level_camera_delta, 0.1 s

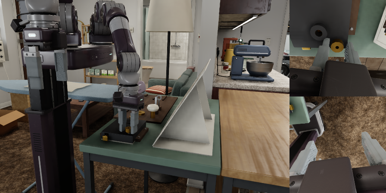R -234 105 564, 1 100 1, -20 1 -98, 94. L -52 301 733, -1 100 -2, 89 0 -45, 34. Base. Camera 352, 0 25 97, 100 -1 0

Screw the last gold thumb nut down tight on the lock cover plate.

R500500501 L502500504500551499467 B500500500
